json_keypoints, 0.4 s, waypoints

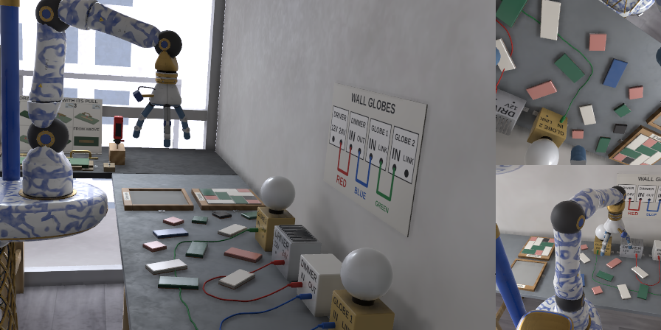R 371 -136 353, 0 0 -100, 0 100 0, 142, tips 0 -82 147, 71 41 147, -71 41 147. Base. Camera 186 -1700 638, 26 94 -22, 97 -25 8
{"arm": {"points": [371.5, -136.2, 473.4, 371.5, -217.2, 353.4, 371.5, -55.1, 353.4], "thumb": [0.0, -81.8, 146.7], "index": [70.7, 40.8, 146.7], "middle": [-70.7, 40.8, 146.7]}, "base": [0.0, 0.0, 0.000]}

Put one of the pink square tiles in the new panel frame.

{"arm": {"points": [371.6, -136.2, 473.4, 371.6, -217.3, 353.4, 371.6, -55.2, 353.4]}, "base": [49.1, 88.3, 0.000]}
